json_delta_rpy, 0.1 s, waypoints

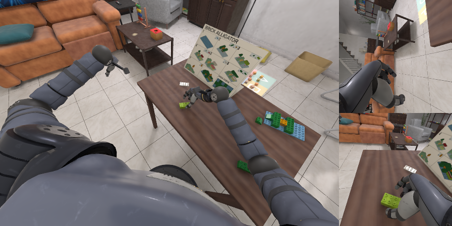R 536 89 43, -22 42 -88, 88 48 0, 37, tips 15 11 125, 15 82 125, 7 44 74, -10 41 66, -21 39 60. L 513 561 142, -10 56 -82, -98 -18 0, 34, tips 15 -13 124, 15 -80 125, 6 -44 74, -10 -40 66, -21 -39 59. Base. Camera 115 26 573, 50 20 -84, 37 -93 0

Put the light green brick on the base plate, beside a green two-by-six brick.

{"right": {"position": {"x": -0.4, "y": -1.1, "z": -5.2}, "rotation": {"roll": 0.1, "pitch": -0.2, "yaw": -0.1}, "grip": 0.34, "thumb": {"thumb_x": 0.0, "thumb_y": 4.0, "thumb_z": 0.0}, "index": {"index_x": 0.0, "index_y": -4.0, "index_z": 0.0}, "middle": {"middle_x": 0.0, "middle_y": 0.0, "middle_z": 0.1}, "ring": {"ring_x": 0.0, "ring_y": 0.2, "ring_z": 0.1}, "little": {"little_x": 0.2, "little_y": 0.0, "little_z": 0.0}}, "left": {"position": {"x": -0.2, "y": -0.8, "z": 0.0}, "rotation": {"roll": -0.1, "pitch": 0.0, "yaw": -0.4}, "grip": 0.36, "thumb": {"thumb_x": 0.1, "thumb_y": 0.9, "thumb_z": -0.1}, "index": {"index_x": 0.0, "index_y": -0.1, "index_z": 0.0}, "middle": {"middle_x": 0.0, "middle_y": 0.0, "middle_z": 0.1}, "ring": {"ring_x": 0.0, "ring_y": 0.1, "ring_z": 0.0}, "little": {"little_x": -0.6, "little_y": 0.0, "little_z": 0.3}}}
